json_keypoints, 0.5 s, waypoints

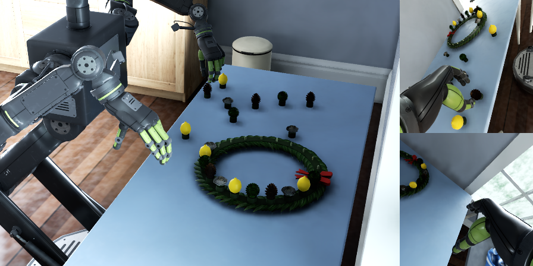R 380 -411 1076, 0 0 -100, 100 0 0, 96, tips 15 -12 123, 21 106 124, 4 106 125, -13 107 122, -28 104 102. L 263 447 864, 0 -1 -100, -73 68 -1, 42, tips 15 -18 125, 23 -75 125, 7 -75 125, -10 -40 66, -21 -39 60. Base. Camera 847 -1455 1775, -26 83 -50, 95 31 2
{"right": {"points": [380.2, -410.6, 1196.4, 322.0, -410.7, 1076.5, 438.0, -410.6, 1076.4], "thumb": [15.0, -12.0, 123.1], "index": [21.1, 105.7, 124.2], "middle": [4.0, 106.3, 125.3], "ring": [-12.5, 106.7, 121.6], "little": [-28.1, 104.4, 102.2]}, "left": {"points": [262.5, 448.5, 983.7, 240.3, 467.9, 863.4, 285.5, 425.6, 864.1], "thumb": [14.9, -18.2, 124.7], "index": [23.4, -74.9, 124.9], "middle": [6.6, -75.3, 124.8], "ring": [-9.9, -40.1, 65.8], "little": [-21.0, -38.9, 59.7]}, "base": [0.0, 0.0, 0.000]}

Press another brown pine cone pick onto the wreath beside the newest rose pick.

{"right": {"points": [380.1, -410.4, 1196.6, 321.8, -410.5, 1076.7, 437.8, -410.4, 1076.4]}, "left": {"points": [262.6, 451.0, 941.0, 244.6, 466.4, 820.7, 281.3, 432.0, 821.3], "thumb": [15.4, -24.7, 123.7], "index": [23.5, -69.8, 125.3], "middle": [6.6, -69.3, 125.2], "ring": [-10.0, -40.0, 65.8], "little": [-20.6, -38.9, 59.8]}, "base": [0.2, -0.1, 0.000]}
